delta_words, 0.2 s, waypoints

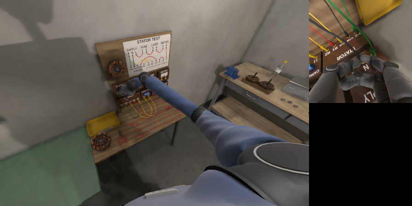R -262 643 746, -44 72 54, -88 -46 -11, 0, tips 0 -10 173, 15 9 173, -15 -25 120. Base. Head -20 45. Camera 930, 0 72 70, 100 0 0

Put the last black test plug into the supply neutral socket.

R left 2 up 1 away 4 tipaway 0t500518489i500481490m500500500 B500500500
